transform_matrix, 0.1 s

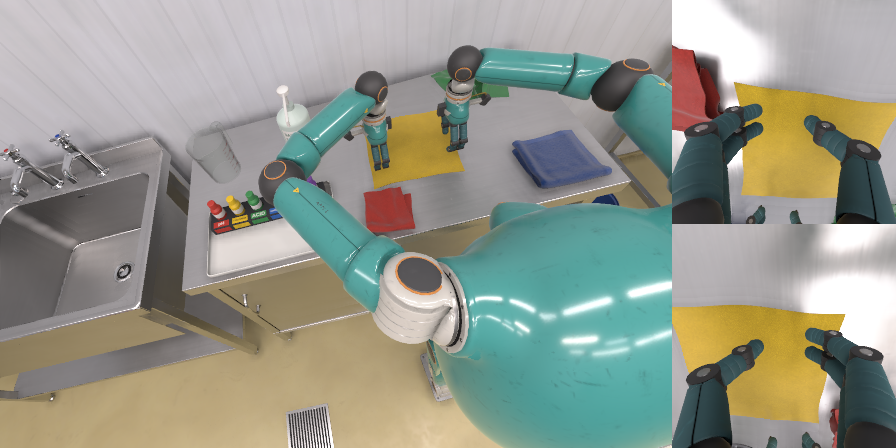R 511 -27 957, 6 0 -100, -100 0 -6, 46, tips 0 -31 146, 12 31 146, -12 31 147. L 512 180 959, 5 0 -100, 100 0 5, 46, tips 0 31 146, 12 -32 146, -12 -31 146. Base. Camera -114 290 1665, 53 6 -85, -18 -97 -18
right matrix: -0.001 -0.998 0.056 0.511 -1.000 0.001 -0.001 -0.027 0.001 -0.056 -0.998 0.957; gripper: 0.046; thumb: 0.000 -0.031 0.146; index: 0.012 0.031 0.146; middle: -0.012 0.031 0.147
left matrix: 0.000 0.999 0.051 0.512 1.000 0.001 -0.004 0.180 -0.004 0.051 -0.999 0.959; gripper: 0.046; thumb: 0.000 0.031 0.146; index: 0.012 -0.032 0.146; middle: -0.012 -0.031 0.146
base: 0.000 0.000 0.000

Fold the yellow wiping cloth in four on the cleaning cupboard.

right matrix: 0.000 -0.999 0.033 0.531 -1.000 0.000 0.001 -0.027 -0.001 -0.033 -0.999 0.958; gripper: 0.045; thumb: 0.000 -0.032 0.145
left matrix: 0.000 1.000 0.032 0.532 1.000 0.000 -0.005 0.180 -0.005 0.032 -0.999 0.960; gripper: 0.045; index: 0.012 -0.031 0.146
